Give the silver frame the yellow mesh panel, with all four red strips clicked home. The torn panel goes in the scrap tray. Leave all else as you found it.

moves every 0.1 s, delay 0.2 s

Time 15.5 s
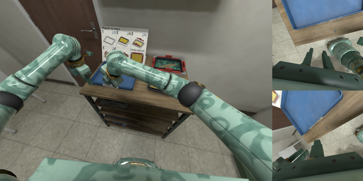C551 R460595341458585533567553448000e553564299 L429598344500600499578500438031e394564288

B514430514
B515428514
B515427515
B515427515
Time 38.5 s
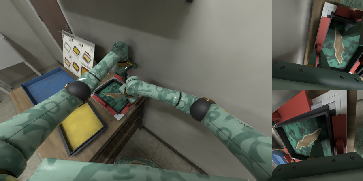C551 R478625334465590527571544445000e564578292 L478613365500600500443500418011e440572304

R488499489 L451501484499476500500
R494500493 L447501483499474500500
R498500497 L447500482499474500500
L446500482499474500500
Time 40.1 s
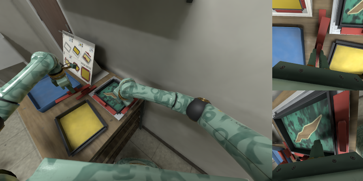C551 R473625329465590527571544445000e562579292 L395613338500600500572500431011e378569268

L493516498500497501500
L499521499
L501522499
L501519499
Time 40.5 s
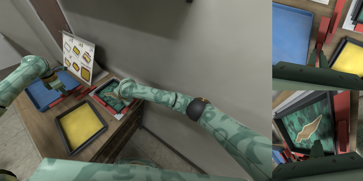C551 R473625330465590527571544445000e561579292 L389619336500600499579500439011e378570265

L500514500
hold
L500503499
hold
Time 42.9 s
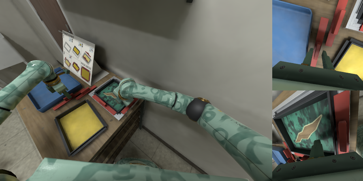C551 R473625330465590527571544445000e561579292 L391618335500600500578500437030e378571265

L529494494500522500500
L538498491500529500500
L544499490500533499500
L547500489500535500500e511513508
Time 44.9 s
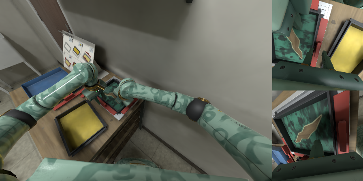C551 R473626330465590527571544445000e561579291 L449617324500600500439500421030e395581280

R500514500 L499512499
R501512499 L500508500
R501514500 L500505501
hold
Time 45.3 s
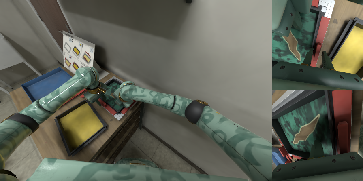C551 R473629330464589528571545446000e561581291 L448622324500600500440500420030e396585278

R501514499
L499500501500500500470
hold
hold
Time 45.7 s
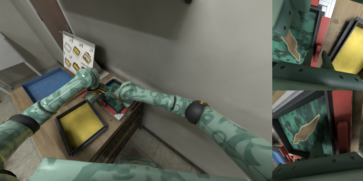C551 R473629330464589528571546446000e561582290 L449622324500600500440500420016e396585277

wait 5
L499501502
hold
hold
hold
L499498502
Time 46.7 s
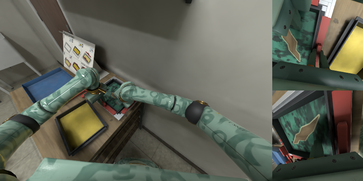C551 R473629330464589528571546446000e561582290 L448622324500600500440500420011e396585278

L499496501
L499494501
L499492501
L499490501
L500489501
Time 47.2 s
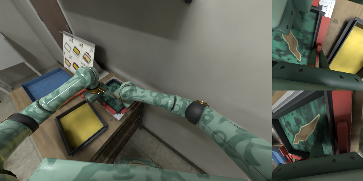C551 R473629330464589528571546446000e561582290 L448620324500600500440500420011e395583279

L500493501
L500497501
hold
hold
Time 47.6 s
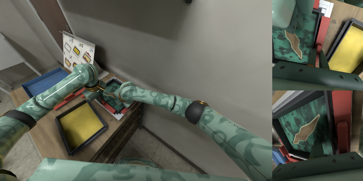C551 R473629330464589528571546446000e561582290 L448617324500600500440500420011e394581280

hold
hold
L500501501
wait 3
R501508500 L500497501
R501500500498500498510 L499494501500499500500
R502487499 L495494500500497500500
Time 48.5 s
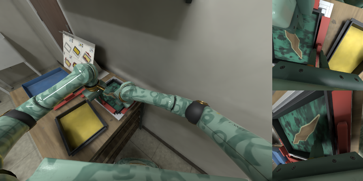C551 R473629330464589528571546446000e561582291 L448617324500600500440500420011e394581280

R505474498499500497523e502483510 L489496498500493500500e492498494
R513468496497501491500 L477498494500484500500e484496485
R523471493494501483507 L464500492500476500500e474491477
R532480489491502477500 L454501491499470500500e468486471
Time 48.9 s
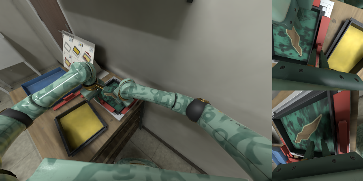C551 R474622329468591526572541445023e561575294 L445614323500600500446500416011e390578277

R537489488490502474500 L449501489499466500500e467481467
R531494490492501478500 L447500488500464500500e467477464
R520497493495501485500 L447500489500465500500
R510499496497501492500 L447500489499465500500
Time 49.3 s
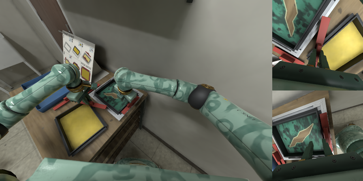C551 R489615325502599515579508440030e559563299 L423615318501600500497500400011e377571263

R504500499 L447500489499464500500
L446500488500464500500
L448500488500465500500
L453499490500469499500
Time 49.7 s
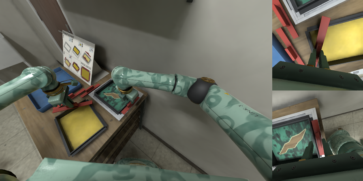C551 R492614324509599513579501439030e558561300 L403615314501600500542500409011e366553249

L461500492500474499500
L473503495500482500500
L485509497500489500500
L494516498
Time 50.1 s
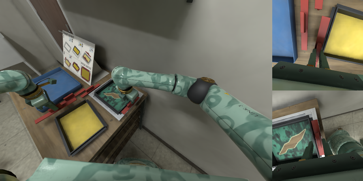C551 R492614324509599512579500439030e558561300 L383615310501600501577499437011e364529247

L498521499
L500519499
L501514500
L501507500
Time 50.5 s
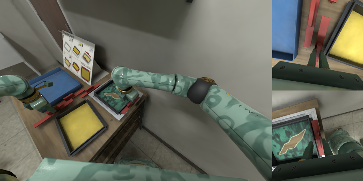C551 R492614324509599512579500439030e558561300 L381622309502600500580499440011e364536246

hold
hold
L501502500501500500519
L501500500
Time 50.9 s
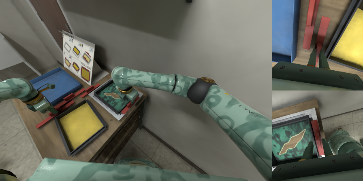C551 R492615324509599512579501439030e557561300 L381624310501600500580500440011e364538247

hold
R500499500 L500498500500500499500
hold
hold
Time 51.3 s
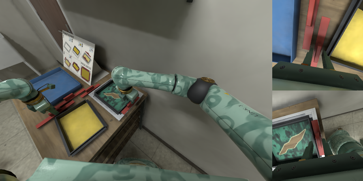C551 R492614324509599512579500439030e558561300 L381624310501600501580500440030e364537246

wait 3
L501500499
L501499498
hold
hold
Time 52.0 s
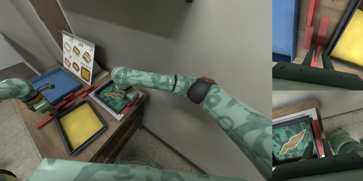C551 R492614324509599512579500439030e558561300 L382624309501600501580500440030e364536246

hold
L500492499
L501484499
L504479500
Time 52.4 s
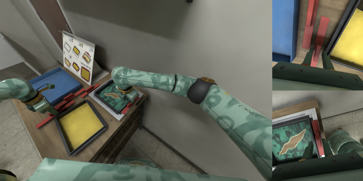C551 R492614324509599512579500439030e558561300 L382624309501600501580499440030e364534247

L510479502499500499500
L523486506497500497500
L535494508495500494496
L544499510494499493500
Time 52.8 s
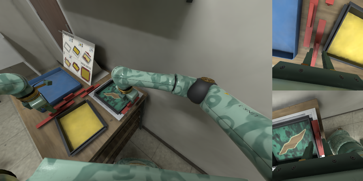C551 R492614324509599512579500439030e557561300 L387615311503600499580497440030e364533247

L551499514495499493495
L557499516495501493500
L559499515494501492495
L557499514493501492500
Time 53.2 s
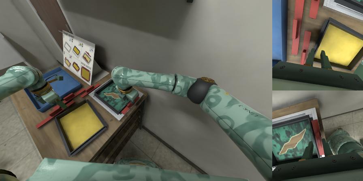C551 R492614324509599512579500439030e558561300 L404614315512599492580485441021e370563255

L556499514493500492495
L556498514494500492500e530520535
L556498514494500492497e532518532
L556498514494500492500e533515531
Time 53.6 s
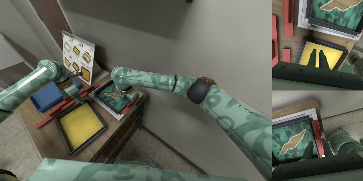C551 R492614324509599512579500439030e558561300 L428614322523596482577471443011e382572271

L556499514494500492494e535512529
L555499514495500492500e536511527
L552499513495499492500e536509523
L544505510495499493500e533511517
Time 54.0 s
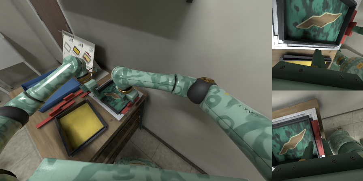C551 R492615324509599512579500439030e558561300 L452614328534590474572457446000e397578284

L533512508497500494500
L519519504
L508522502500499499500
L502520500
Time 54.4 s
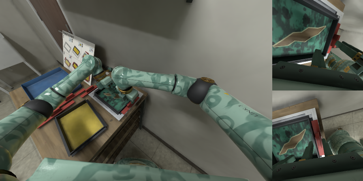C551 R492615324509599512579500439030e557561300 L469617332542585468568447449000e409582290

L500514500
L499508500
hold
hold
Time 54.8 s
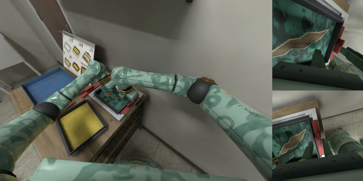C551 R492614324509599512579500439030e558561300 L470625333542585468568447449000e411585288

hold
hold
R501507499 L503506499
R503514499500499499500 L505513498500501499500
R503516499 L504515498
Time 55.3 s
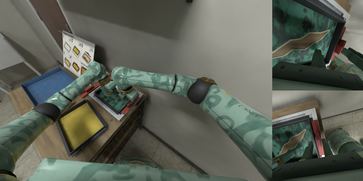C551 R492615324509599512579501439030e558561300 L470625333542585468568447449000e411585288

R501514499500500500500 L501514499500500500500
R500509500 L500512499
R500505501 L500514499
L500515499
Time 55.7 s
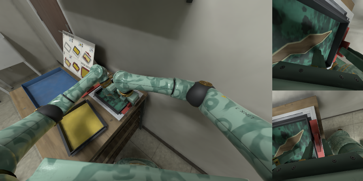C551 R493621324510599512580500439030e558565299 L471629333543584468567446449000e413587288

hold
R500500501500500500470
hold
R500500502
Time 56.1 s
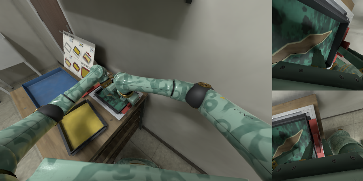C551 R492622324510599513580500439030e558565299 L471629333544584468567446449000e413587288

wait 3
R500498502
R500495502
R500492502
R500491502
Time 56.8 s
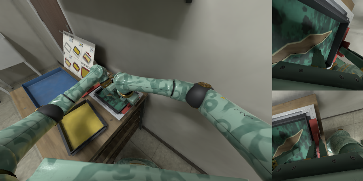C551 R492621324509599513580500439011e558565299 L471629333544584467567446449000e413587288

R500491502
R500489502
R500493502
R500498501
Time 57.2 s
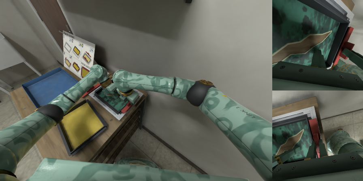C551 R492617324510599513580500440011e558562300 L471629333544584467567446449000e413587288

hold
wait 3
R500501503
R500501504
hold
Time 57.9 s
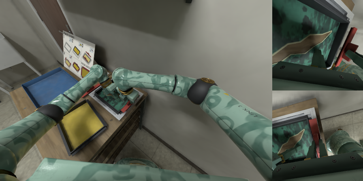C551 R492616324510599513580500439011e558561301 L471629333544584467567446449000e413587288

hold
hold
R500494502 L500508499
R500487502 L500500499
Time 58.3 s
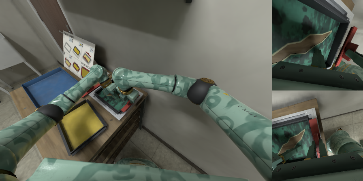C551 R492616325510599513580500439011e558561301 L471629333544584468567446449000e413587288

R499477503499498500500 L499488499501501501500e497497500
R498470504499496500500 L499477498502503501500
R496466511498489500500e494483503 L497474497505509501500
R496468519496482499500e490488502 L494480495506516502510
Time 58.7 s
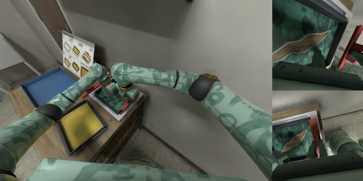C551 R492607325509599512581500442011e558555301 L471624332542585468567447447000e411585288

R499476528495474499500 L490489495509523504507
R504485533495470499500 L489497494511528505500
R509493532495470499500 L488500494511531505500
R512498528496473500500 L488501494511532505508e501499500
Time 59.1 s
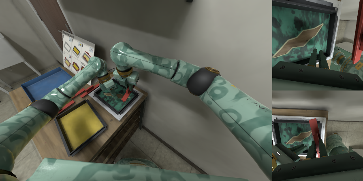C551 R492596336507599507596495473011e553552302 L468619330527591468549459423004e410581291

R510500520497480500500 L488501494512532505500e497498499
R507501512499487500500 L488501494512531505511e492495499
R503501505500494499500 L488500495512531505500e489493499
L489501495512532505500e490496497
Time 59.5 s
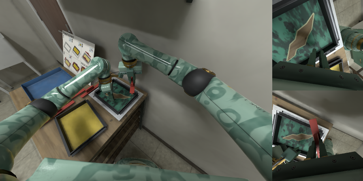C551 R495596345505600504600495505011e551552301 L462619328505598478504478402017e408580291

R501500500500500500500 L489501496512532505500e489497495
L490500496512530505500e489501492
L490500496511528504500e491506489
L492500497509525504503e493509488
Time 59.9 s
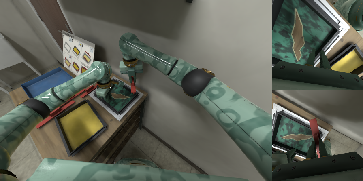C551 R496596346505600504600494506011e551552301 L457620326492600497460494408017e403579289

L494500498506517503500e495506492
L497500498504510502500e496501496
L499500499502505501500
Le497496501
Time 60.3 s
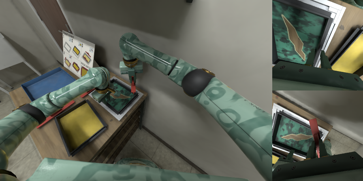C551 R496596346506600504600494506011e551553301 L455620325489599507441499419020e401581285

hold
L500499500500500500500
hold
L500500499
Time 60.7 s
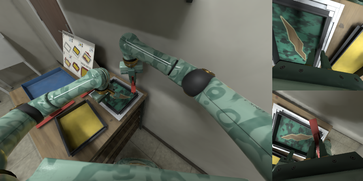C551 R496596346506600504600494506011e551553301 L455620325489599508440500420020e400580285

hold
hold
R500499498
R499498497
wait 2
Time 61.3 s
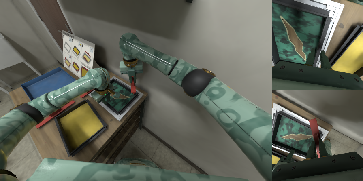C551 R496596345506600504600494506011e551552301 L455620325489599508440500420020e400580285

hold
L499505500
L498511500
L499512500
L500509500
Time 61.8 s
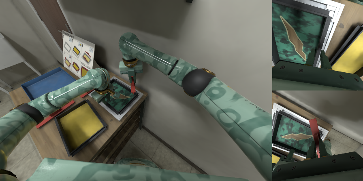C551 R495596345506600504600494506011e551552301 L454622325489599508440499420020e400581284

L500505500
L500503499
hold
hold
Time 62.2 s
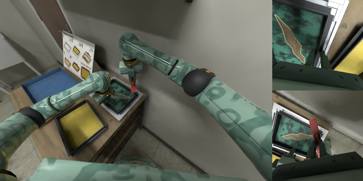C551 R495596345506600504600494506011e551552301 L454625326489599508440500420020e401583283

L500499500
L500499500500500500481
hold
hold
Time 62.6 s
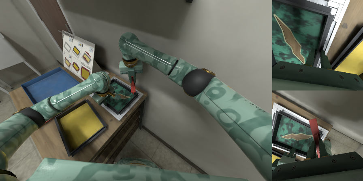C551 R495596345506600504600494506011e551552301 L454625325489599508440499420005e401583283

hold
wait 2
L500492499
L500484499
L498475498
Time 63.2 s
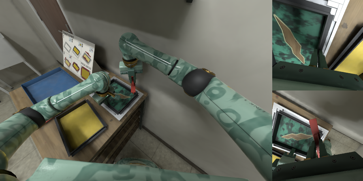C551 R495596345506600504600494506011e551552301 L454623325489599508440499420005e401583283

L495469496
L486470490
L476477483
R500499499 L466487475e466488474
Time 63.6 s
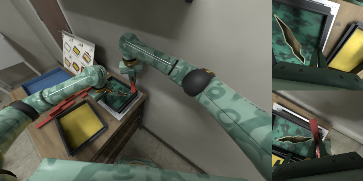C551 R495596345505600504600494506011e551552301 L451613323489599508440500420005e395574286

L458495470500500500500
L454499468
L452500470
L450500474
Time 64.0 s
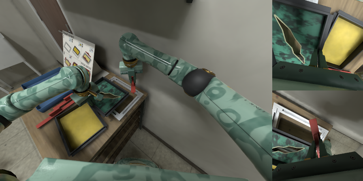C551 R496596345505600504600494506011e551552301 L435610312489599508440500420005e380568271

L447500478
L446499484
L446499491
L445498500
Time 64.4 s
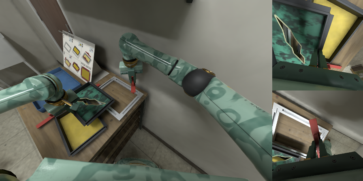C551 R496596345506600504600494506011e551553301 L410610302489599508440499420005e366549250

L445498507
L446498513
L447498517
L450499523
